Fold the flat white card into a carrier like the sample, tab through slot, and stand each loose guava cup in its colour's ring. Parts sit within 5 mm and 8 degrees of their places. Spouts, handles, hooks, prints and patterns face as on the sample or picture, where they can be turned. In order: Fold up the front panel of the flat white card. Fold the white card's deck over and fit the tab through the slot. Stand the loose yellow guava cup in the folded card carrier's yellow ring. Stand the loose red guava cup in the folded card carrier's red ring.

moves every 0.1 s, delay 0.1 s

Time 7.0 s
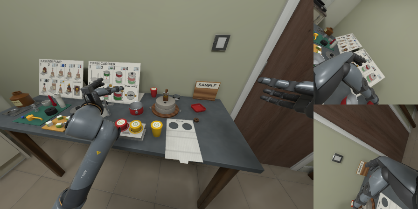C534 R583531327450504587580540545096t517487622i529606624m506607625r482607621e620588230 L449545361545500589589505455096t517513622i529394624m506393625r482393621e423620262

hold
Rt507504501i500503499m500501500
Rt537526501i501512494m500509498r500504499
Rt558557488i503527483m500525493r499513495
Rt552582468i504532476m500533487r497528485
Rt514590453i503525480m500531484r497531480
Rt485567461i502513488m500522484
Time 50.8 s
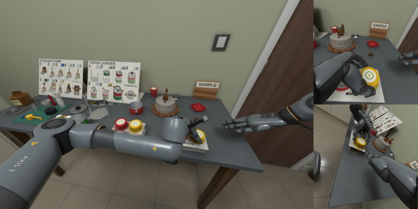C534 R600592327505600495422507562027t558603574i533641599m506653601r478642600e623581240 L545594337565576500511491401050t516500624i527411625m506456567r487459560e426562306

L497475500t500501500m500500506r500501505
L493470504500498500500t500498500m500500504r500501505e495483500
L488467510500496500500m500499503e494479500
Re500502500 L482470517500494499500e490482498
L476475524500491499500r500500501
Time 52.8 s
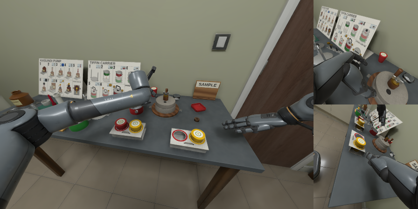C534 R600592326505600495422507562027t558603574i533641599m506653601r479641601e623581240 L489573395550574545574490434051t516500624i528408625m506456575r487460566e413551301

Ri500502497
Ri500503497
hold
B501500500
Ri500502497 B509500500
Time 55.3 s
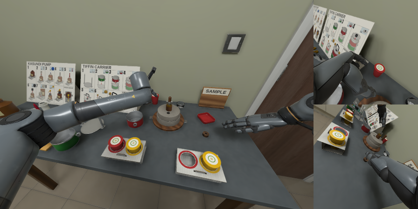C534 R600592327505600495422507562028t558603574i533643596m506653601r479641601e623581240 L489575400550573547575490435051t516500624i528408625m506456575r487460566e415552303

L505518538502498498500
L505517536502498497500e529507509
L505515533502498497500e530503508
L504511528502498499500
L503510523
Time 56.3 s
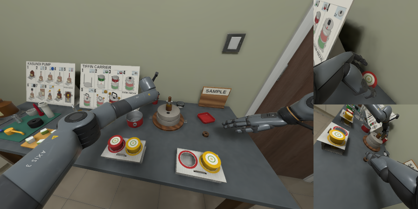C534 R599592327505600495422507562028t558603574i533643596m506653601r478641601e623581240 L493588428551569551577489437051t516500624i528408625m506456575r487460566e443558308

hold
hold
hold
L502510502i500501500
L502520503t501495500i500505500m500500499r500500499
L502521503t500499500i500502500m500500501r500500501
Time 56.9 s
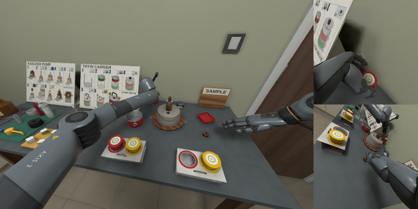C534 R600592327505600495422507562028t558603574i533643596m506653601r478641601e623581240 L493591429551569551577489437051t516500624i528408625m506456575r487460566e446560308

L502517502t500497500i500503500m500500501r500500501
L502509500t500501500i500499500m500500501r500500501
hold
Rr500503496 L499500500
hold
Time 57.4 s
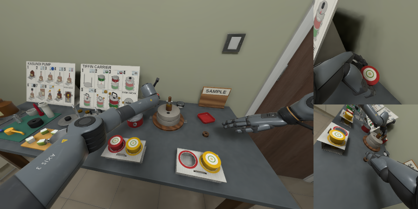C534 R600592327505600495422507562028t558603574i533643596m506653601r478641601e623581240 L494597430551569551577489437048t517498624i527410625m506456575r487460567e448562308

Lt500498500i500502500
L501500500t500492500i499508500
L501500500t500489500i499512500
L501500500t500489500i499512500
Lt500490500i499512500
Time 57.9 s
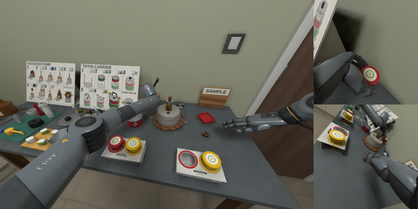C534 R600592327505600495422507562028t558603574i533643596m506653601r478641601e623581240 L494597430551569551577489437038t517491624i527418625m506456575r487460567e448562308

Lt501499500i500503500m500500499r500500499
Lt501495500i499506499m500500497r500500497
L500500500t502490499i499510498
Lm500500497r500500497
Lt501487499i499512498m500500497r500500497
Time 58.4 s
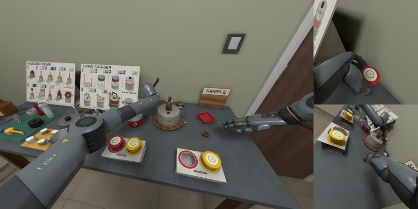C534 R600592327505600495422507562028t558603574i533643596m506653601r478641601e623581240 L494597430551569551577489437036t516491624i527420625m506456573r487460564e448562308

L500499500m500500497r500500497
L500496500m500500497r500500497
L500491500m500500497r500500497
L500477500
L499462499t503487500m500500497r500499497e494480502
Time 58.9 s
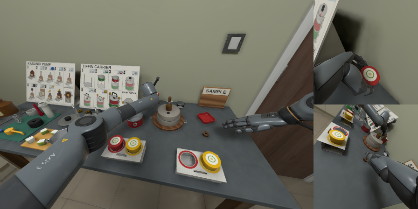C534 R600592327505600495422507562028t558603574i533643596m506653601r478641601e623581240 L494595430551569551577489437035t515490623i527421625m506456568r487460560e448562308

L498455495500501499500e485477501
L497458488500503500500m500500497
L494472475500507500500r500499499e457497497
L491485464500511500500e444508492
L488494456500513500500t502488499m500499499r500499499e440511485
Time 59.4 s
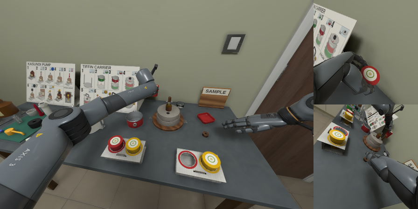C534 R599592327505600495422507562028t558603574i533643596m506653601r478641601e623581240 L492575419556569546571489430035t516490624i527420625m506456564r487458557e430555307

L488498450500514500500e442508481
L489500447499515500500e446504477
L489501447499516500500
L489501448499516500500
L490501448499515499500
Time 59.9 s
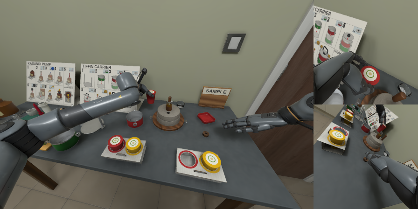C534 R600592327505600495422507562028t558603574i533643596m506653601r478641601e623581240 L487574394565569532552490415036t516490624i527420625m506455564r486458557e406557297

L493501448499516499500e465496470
L497501448499516500500e468492468
L504501448499517500500
L511501449499517500500
L519502452499517500500
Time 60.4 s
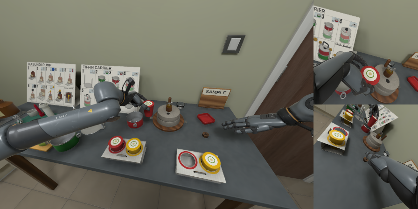C534 R600593327505600495422507562028t558603574i533643596m506653601r478641601e623582240 L486575365571569511525490404036t516490624i527420625m506455564r486458557e388557281

L525500455500517500500
L530500458500516500500e499497499
L534500460499515500500e505497508
L537500462499515500500e510501513
L538500463500515500500e513503516
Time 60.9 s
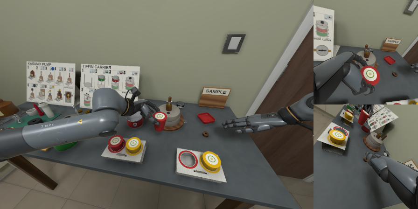C534 R600592327505600495422507562028t558603574i533643596m506653601r478641601e623581240 L502574340571570489495489401036t516490624i527420625m506455564r486458557e386554279

L538499463500515500500e515503518
L537500463500515500500e517504519
L537500464500515500500e520504520
L536502464500514500500e521504520
L528511472500511499500
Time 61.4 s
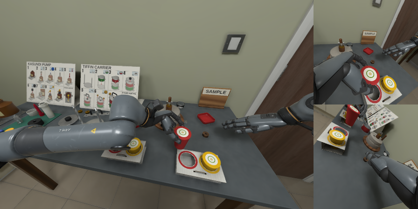C534 R600592327505600495422507562028t558603574i533643596m506653601r478641601e623582240 L523575319565570470468490406036t516490624i527420625m506455564r486458557e395557289

L517523484499506499500
L507519493499503500500
L501508498500501500500
hold
hold
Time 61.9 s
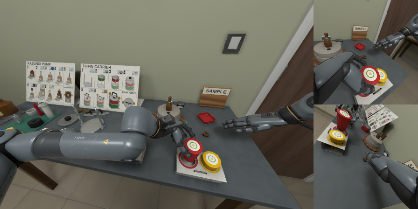C534 R600591327505600495422507562028t558603574i533643596m506653601r478642601e623581240 L529581312562570464459489409036t516490624i527420625m506455564r486458557e400562293

L500500500
hold
L498506501499500499500
L497514501498500497500
L498519501
L499521501
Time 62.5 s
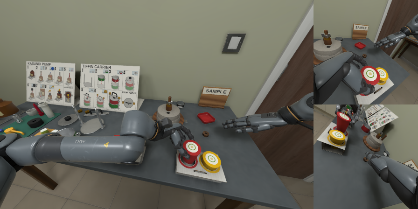C534 R600591327505600495422507562028t558603574i533643596m506653601r478642601e623581240 L529587312564567463459489409036t516490624i527420625m506455564r486458557e399566291

L500521500
L500520500
L500516500
L500511500
L499506500
